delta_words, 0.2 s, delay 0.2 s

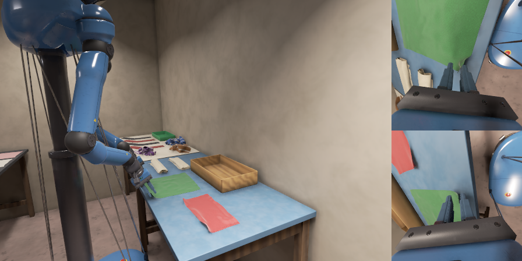R -249 502 1068, 44 88 17, -82 47 -33, 20. L -344 502 1308, 44 88 18, -82 48 -32, 20. Base. Camera 541, -1 17 99, 100 4 0

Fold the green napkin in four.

R right 8 up 31 away 5 tipnear 3 tipleft 6 open 17 L right 9 up 31 away 4 tipnear 3 tipleft 7 open 16 B500500500
